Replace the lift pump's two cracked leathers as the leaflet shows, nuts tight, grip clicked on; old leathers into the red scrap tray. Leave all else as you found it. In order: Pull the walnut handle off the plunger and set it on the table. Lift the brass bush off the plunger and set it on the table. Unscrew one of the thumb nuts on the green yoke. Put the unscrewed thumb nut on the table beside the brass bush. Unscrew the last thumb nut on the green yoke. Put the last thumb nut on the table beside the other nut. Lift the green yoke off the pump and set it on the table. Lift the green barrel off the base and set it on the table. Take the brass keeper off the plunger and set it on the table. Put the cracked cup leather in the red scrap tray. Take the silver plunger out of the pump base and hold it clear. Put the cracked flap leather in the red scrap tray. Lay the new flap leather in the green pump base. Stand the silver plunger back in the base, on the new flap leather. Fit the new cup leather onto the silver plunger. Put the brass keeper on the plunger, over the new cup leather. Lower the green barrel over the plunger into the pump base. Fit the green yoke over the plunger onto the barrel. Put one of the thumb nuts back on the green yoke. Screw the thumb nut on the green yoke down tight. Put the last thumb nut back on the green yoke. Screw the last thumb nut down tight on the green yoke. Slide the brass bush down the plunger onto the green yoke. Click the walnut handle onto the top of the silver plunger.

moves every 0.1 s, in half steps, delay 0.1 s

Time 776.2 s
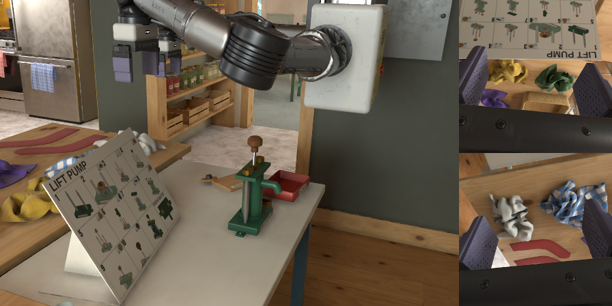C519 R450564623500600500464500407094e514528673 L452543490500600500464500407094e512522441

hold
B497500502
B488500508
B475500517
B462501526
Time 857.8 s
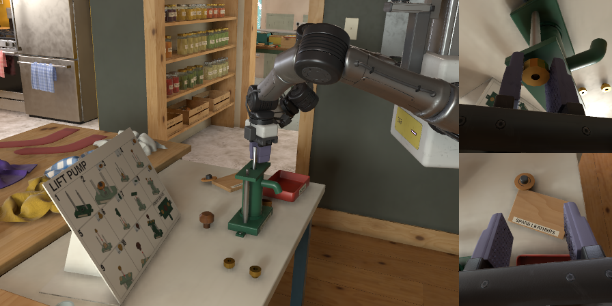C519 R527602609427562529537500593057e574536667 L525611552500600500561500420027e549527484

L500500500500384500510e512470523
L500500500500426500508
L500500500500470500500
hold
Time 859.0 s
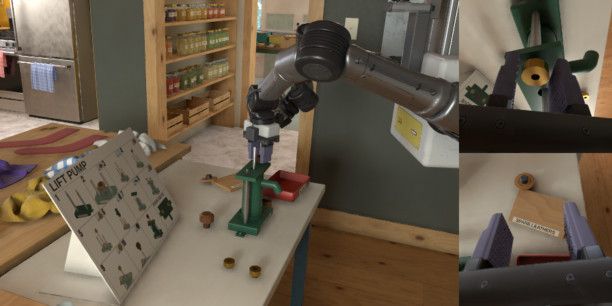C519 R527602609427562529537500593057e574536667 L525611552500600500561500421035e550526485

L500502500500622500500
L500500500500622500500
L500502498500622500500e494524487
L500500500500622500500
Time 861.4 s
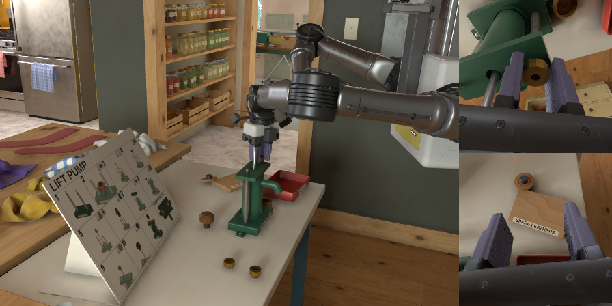C519 R527602609427562529537500593057e574537667 L525612552500600500580500561027e545547475

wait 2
L500500500500450500500
L500500500500400500500e500494502
L500500500500378500500e501484504
L500500500500376500500
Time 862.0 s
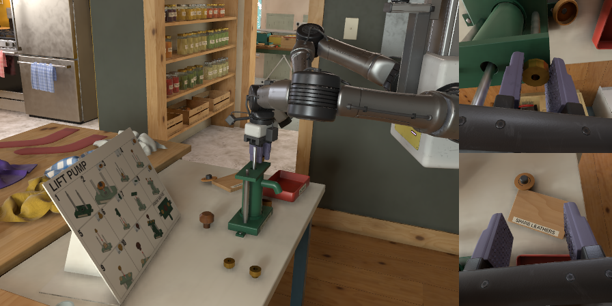C519 R527602609427562529537500593057e574536667 L525611552500600500554500584027e545547475

L500500500500376500500e501488504
L500500500500376500500
L500500500502376500500e502486502
L500500500502376500500e503480505
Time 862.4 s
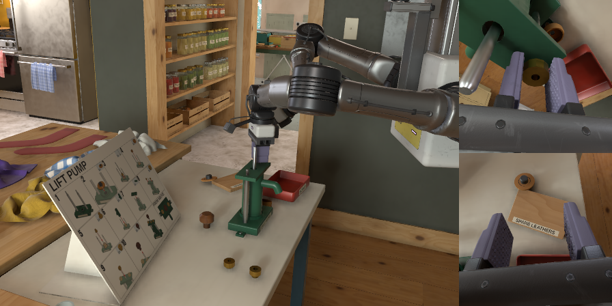C519 R527602609427562529537500593057e574536667 L525611552500600500469500595027e545544476

L500500500502376500500
L500500500500376500500e503484505
L500500500500376500500
L500500500502376500500e503482507
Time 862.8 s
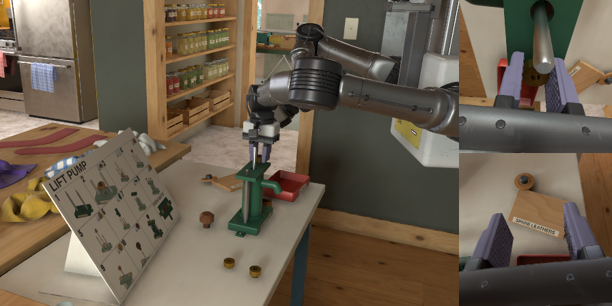C519 R527602609427562529537500593057e574536667 L525611552500600500406500535027e546541477

L500500500502376500500
L500500500500376500500e504476509
L500500500500376500500
L500500500500376500500e506474511
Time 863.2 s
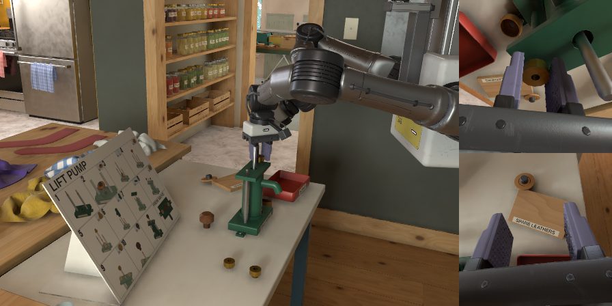C519 R527602609427562529537500593057e574536667 L525611552500600500414500449027e547537479

L500500500500376500500
L500500500500376500500e508472514
L500500500500376500500
L500500500500376500500e507474516
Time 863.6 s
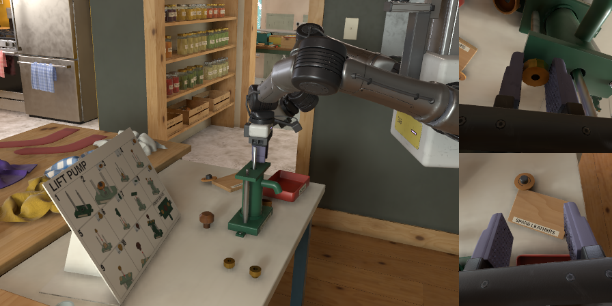C519 R527602609427562529537500593057e574536667 L525611552500600500487500401027e548532481

L500500500500376500500e509470516
L500500500500376500500
L500500500500376500500e512468521
L500500500500384500510
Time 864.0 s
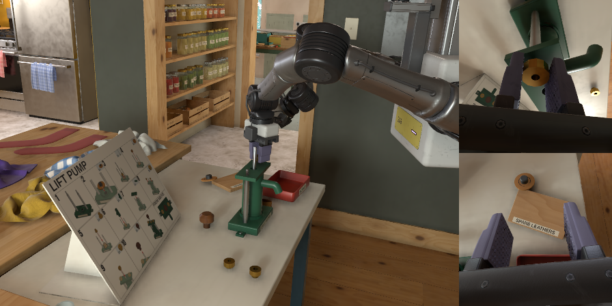C519 R527602609427562529537500593057e574536667 L525611552500600500569500428027e549526485

L500500500500426500508
L500500500500470500500
hold
L500500500500508500500
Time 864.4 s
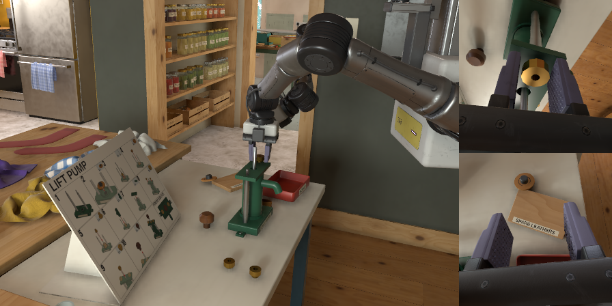C519 R527602609427562529537500593057e574536667 L525611552501600500597499475037e551522488

L500500500500550500500e496508491
L500500500500594500500
L500500500500618502500
L500500500500622500500e492528478
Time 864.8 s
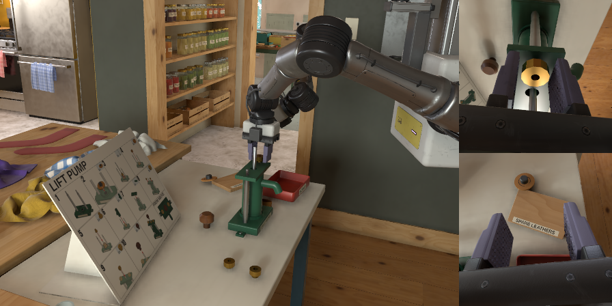C519 R527602609427562529537500593057e574536667 L525611552500600500583500445035e550524486

L500500500500622500500
L500500500500622500500e493526484
L500500500500622500500
L500500500500622500500e494522487
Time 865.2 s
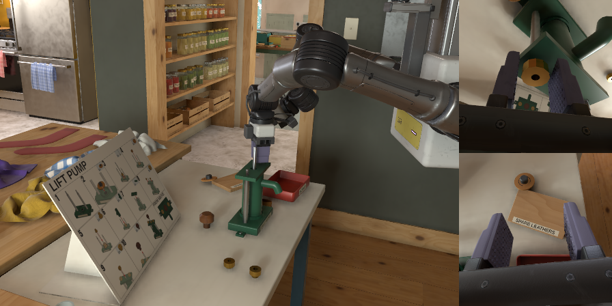C519 R527602609427562529537500593057e574536667 L525611552500600500510500401035e548531482

L500500500500622500500
L500500500500622500500
L500502500500620500500e496520491
L500500500500620500500
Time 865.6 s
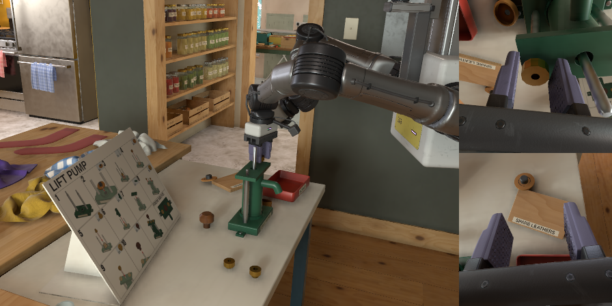C519 R527602609427562529537500593057e574536667 L525611552500600500429500429035e547536479

L500500500500622500500
L500500500500622502500e497516493
L500500500500622502500
L500500500500622500500
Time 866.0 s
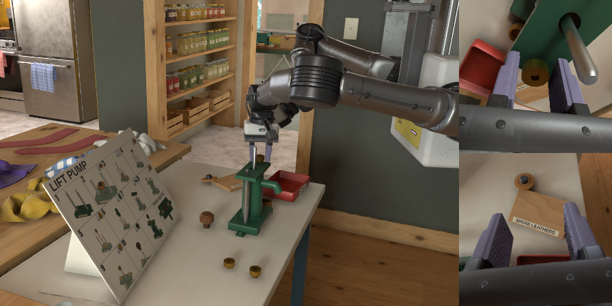C519 R527602609427562529537500593057e574536667 L525611552500600500400500509035e546540477

L500502500500622500500e497518495
L500500500500622500500
L500500500500622502500e498510498
L500500500500622502500
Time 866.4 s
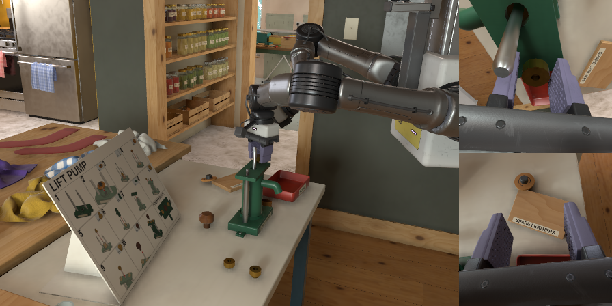C519 R527602609427562529537500593057e574536667 L525611552500600500444500583035e546544476

L500500500500622500500
L500500500498622500500e498512498
L498500500500622500500
L500500500500616500465e500504498
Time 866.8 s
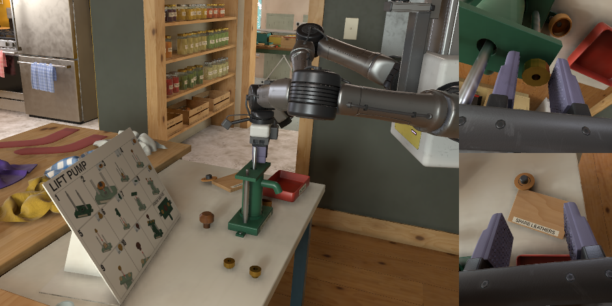C519 R527602609427562529537500593057e574536667 L525611552500600500528500596035e545547475

L500502500500582500500
L500500500500544500500
L500500500500518500500
hold
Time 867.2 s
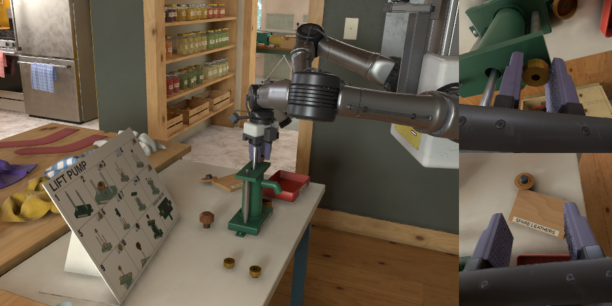C519 R527602609427562529537500593057e574536667 L525611552500600500578500563026e545548475

hold
hold
hold
L500498500500450500500
L500498500500400500500e502488502
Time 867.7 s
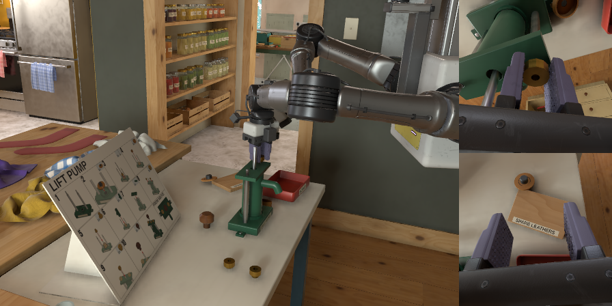C519 R527602609427562529537500593057e574536667 L525611552500600500578500563025e545548475

L500498500500378500500
L500498500500376500500
L500498500500376500500e502486502
L500498500500376500500
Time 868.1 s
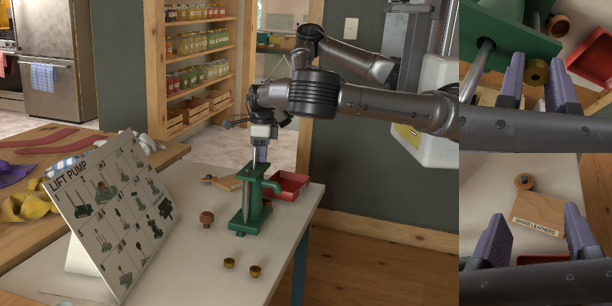C519 R527602609427562529537500593057e574537667 L525611552500600500501500600025e545546475

L500498500500376500500e503478505
L500500500500376500500
L500500500500376500500e503480505
L500500500500376500500
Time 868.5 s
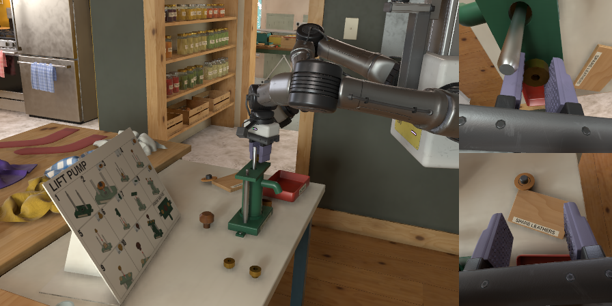C519 R527602609427562529537500593057e574536667 L525611552500600500423500564025e546543476

L500500500500376500500e503482505
L500500500502376500500
L500500500500376500500e503482507
L500500500500376500500
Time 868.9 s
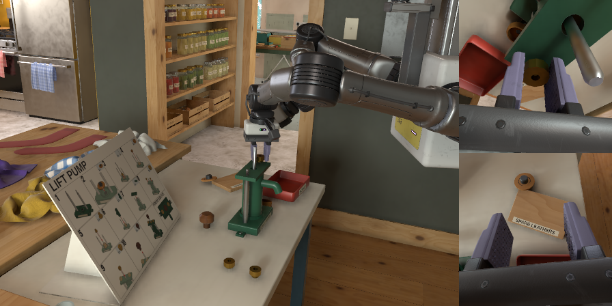C519 R527602609427562529537500593057e574536667 L525611552500600500402500479025e546539478

L500500500502376500500e504476509
L500500500500376500500
L500500500500376500500e506474511
L500500500500376500500
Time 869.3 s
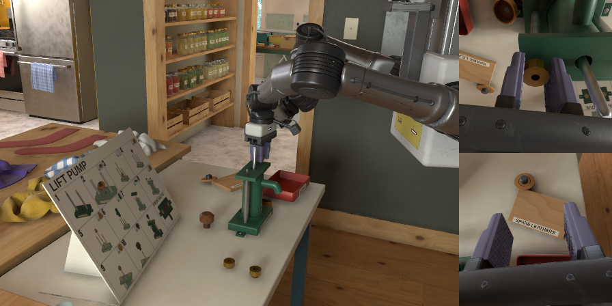C519 R527602609427562529537500593057e574536667 L525611552500600500455500411025e547535480

L500500500500376500500e508472514
L500500500500376500500
L500500500500376500500e509470518
L500500500500376500500
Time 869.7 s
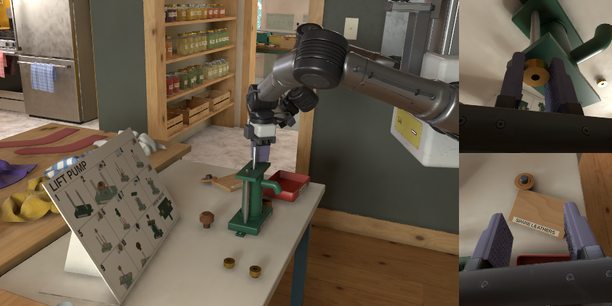C519 R527602609427562529537500593057e574536667 L525611552500600500542500409025e548530482

L500500500500376500500e512466521
L500498498500384500500
L500496498500426500500
L500492500
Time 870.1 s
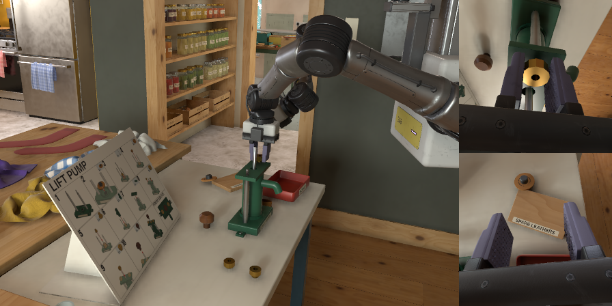C519 R527602609427562529537500593057e574536667 L525611552500600500596500471025e551523487

L500494500500496500500
L500496500
hold
hold
L500482500
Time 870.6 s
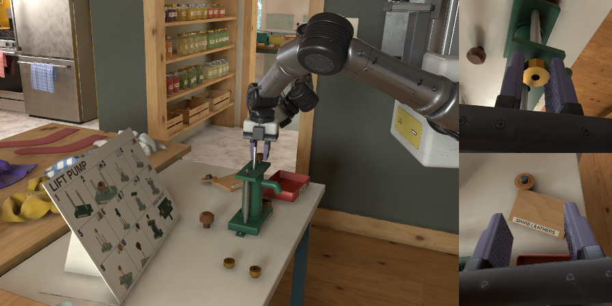C519 R527602609427562529537500593057e574536667 L525610552500600500597500475025e551522487

L502466498
L512466490
L527482477500502500500
L542500451500516500500e516478456
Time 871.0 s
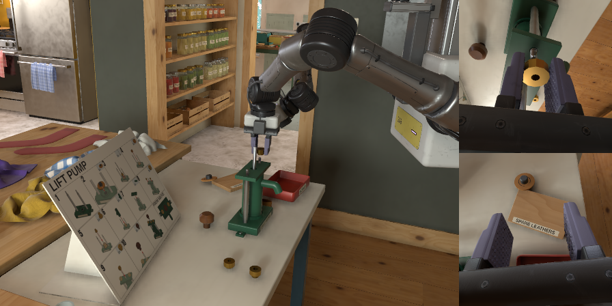C519 R527602609427562529537500593057e574536667 L526605552500600500597500475025e553519485

L551518426500532500500e516486436
L544532409500550500500e509518408
L528542404500564500500e500560384
L509548400498570500500e502580382
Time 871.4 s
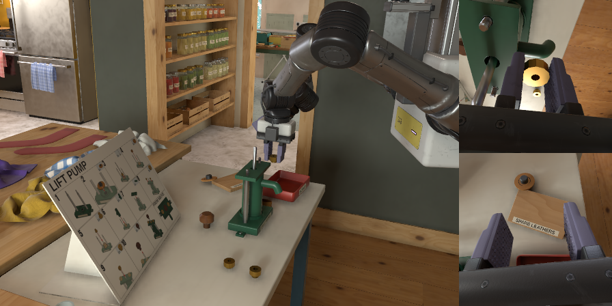C519 R527602609427562529537500593057e574536667 L535608538500600500589501455025e555518472

L494550401498570500500e511580390
L483554405500570500500e518576404
L475558408500570500500e523578413
L468560410498570500500e524574425
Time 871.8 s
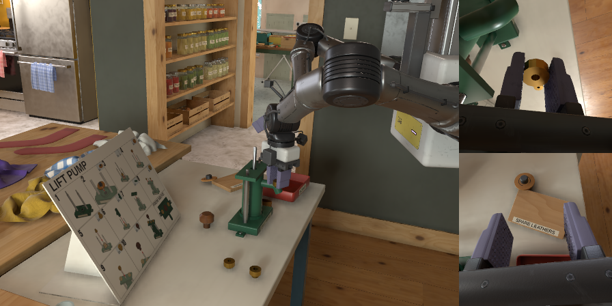C519 R527602609427562529537500593057e574536667 L535618517500600500556500417025e557534448

L461562415498572502500
L456566422500572502500e521560455
L457572427500570500500e517566465
L461580438500564500500e510562478
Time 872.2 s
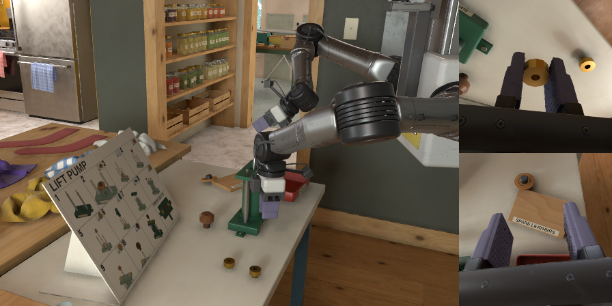C519 R527602609427562529537500593057e574536667 L527631500500600500508500400025e562548435

L464582452500554502500e501550494
L477576473500534502500e493540507
L490562490e492530511
L498540500500504500500e492520511
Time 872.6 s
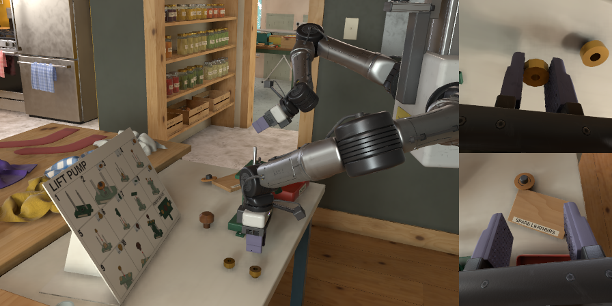C519 R527602609427562529537500593057e574536667 L520648489500600500471500404025e563560433

L500524500e495510507
L500510500
hold
hold
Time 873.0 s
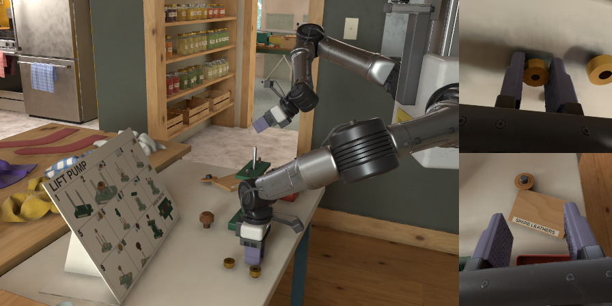C519 R527602609427562529537500593057e574537667 L520654489500600500469500405025e561563435

L500500502500500500514
hold
hold
hold
hold
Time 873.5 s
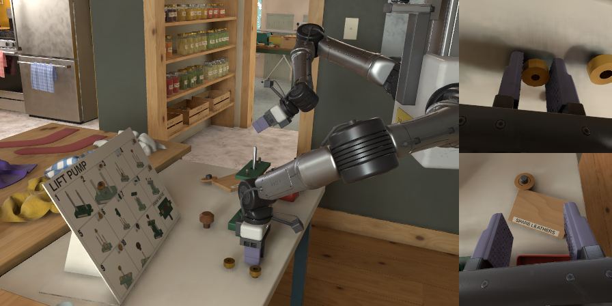C519 R527602609427562529537500593057e574537667 L520654489500600500469500405032e561563435

hold
hold
hold
L500478500
L500454502
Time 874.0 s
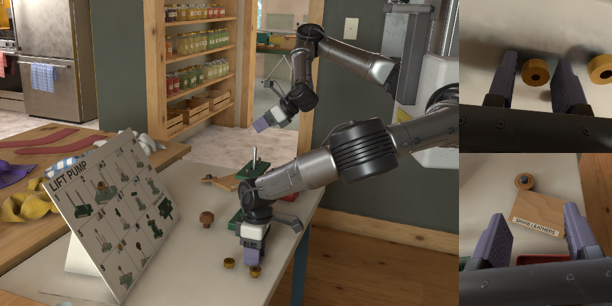C519 R527602609427562529537500593057e574537667 L520654489500600500469500405039e561563435

L497436507500506500500
L497428518500514500535
L496416534500534500500
L493408546500554500500e490448519
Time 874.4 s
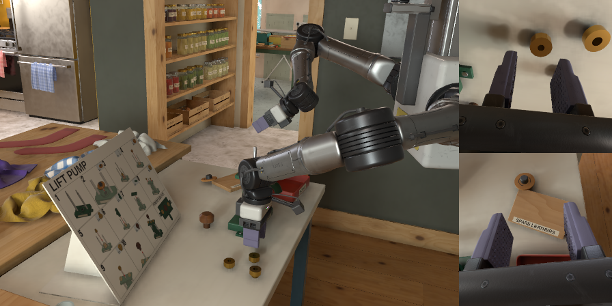C519 R527602609427562529537500593057e574537667 L519640491500600500462500408039e563557433

L492404553500564500500
L493404558500566500500
L497408560500568500500
L498410565500568500500
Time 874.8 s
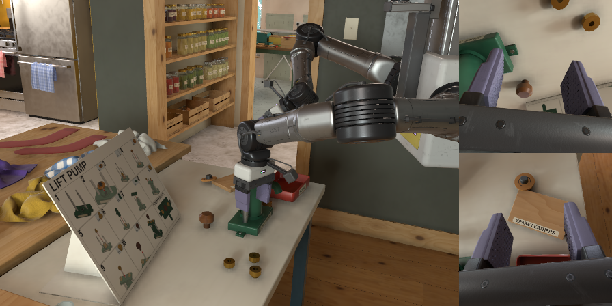C519 R527602609427562529537500593057e574536667 L518620503500600500425500434068e561547437

L497414571498568500500e481456545
L498420577498568500500e477458557
L500426584500568500500e477466559
L506438589500566500500e476476563
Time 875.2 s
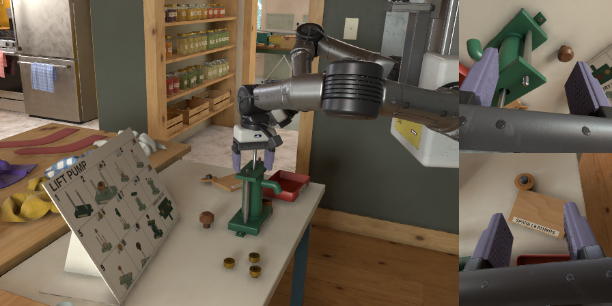C519 R527602609427562529537500593057e574536667 L518602518500600500402500478074e557538447

L511458594500564500500e475482568
L514482596500562500500
L515516590500552500500
L518546577500540500500
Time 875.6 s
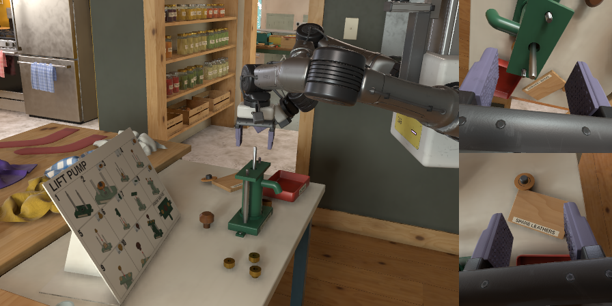C519 R527602609427562529537500593057e574536667 L520595537500600500403500524074e552535461

L518568556500522500500
L514578535e483536535
L507570516e490528519
L501550504
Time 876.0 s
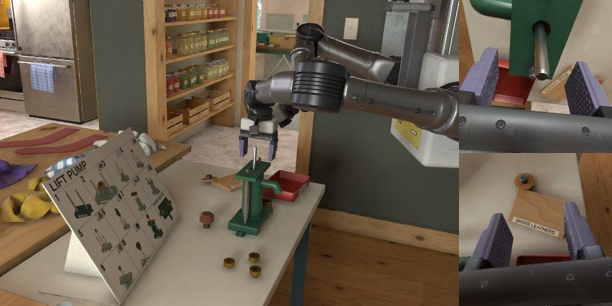C519 R527602609427562529537500593057e574536667 L523610548500600500407500537074e547542472

L500534500
L500524500
L500514500
L500504500
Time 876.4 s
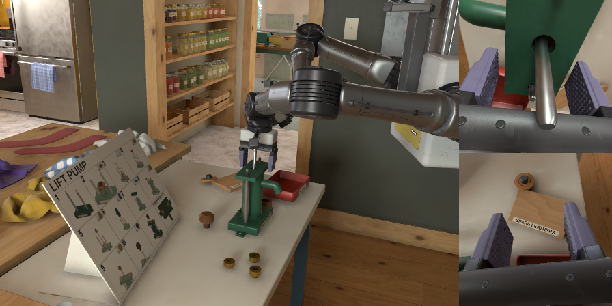C519 R527602609427562529537500593057e574536667 L524616548500600500407500537074e546546473

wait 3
L500500500500500500460
L500500500500500500460
L500500500500500500460
hold
hold
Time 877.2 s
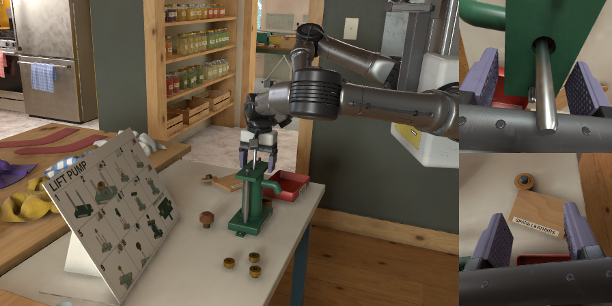C519 R527602609427562529537500593057e574536667 L524617548500600500407500537072e546546473

L500500500500500500460
L500500500500500500460
L500500500500500500490
L500500500500500500490
L500500500500500500490
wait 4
L500482500
